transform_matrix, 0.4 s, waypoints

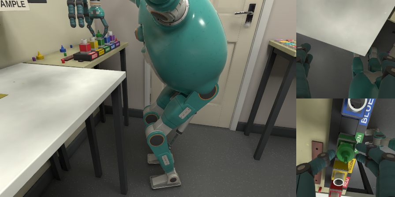R 394 -266 906, 0 -1 -100, -100 6 0, 39, tips 0 -29 146, 12 27 146, -12 27 146. L 358 240 1015, 0 0 -100, 0 -100 0, 126, tips 0 75 145, 12 -74 147, -12 -74 147. Base. Camera 210 879 1056, -9 -88 -46, -100 10 1
right matrix: -0.062 -0.998 -0.003 0.394 -0.998 0.062 -0.007 -0.266 0.007 0.002 -1.000 0.906; gripper: 0.039; thumb: 0.000 -0.029 0.146; index: 0.012 0.027 0.146; middle: -0.012 0.027 0.146
left matrix: 1.000 0.002 -0.001 0.358 0.002 -1.000 0.000 0.240 -0.001 0.000 -1.000 1.015; gripper: 0.126; thumb: 0.000 0.075 0.145; index: 0.012 -0.074 0.147; middle: -0.012 -0.074 0.147
base: 0.000 0.000 0.000

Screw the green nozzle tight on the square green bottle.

right matrix: 0.753 -0.657 -0.006 0.393 -0.657 -0.753 -0.006 -0.265 -0.001 0.009 -1.000 0.907
left matrix: 1.000 0.002 0.000 0.358 0.002 -1.000 0.000 0.240 0.000 0.000 -1.000 1.015
